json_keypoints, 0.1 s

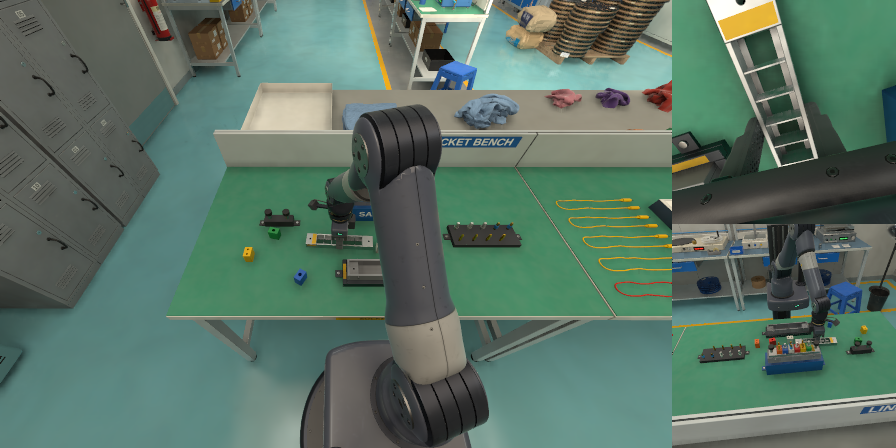R 498 141 24, 0 0 -100, 100 -5 0, 43. Base. Head 0 52. Camera 17 154 713, 62 0 -78, 0 -100 0
{"arm": {"points": [498.6, 141.8, 143.5, 466.6, 142.9, 23.6, 530.0, 139.5, 23.5]}, "base": [0.0, 0.0, 0.000], "head": [0.001, 0.900]}

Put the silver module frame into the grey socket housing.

{"arm": {"points": [498.6, 141.5, 165.6, 471.6, 142.4, 45.7, 525.0, 139.5, 45.6]}, "base": [0.1, 0.1, 0.000]}
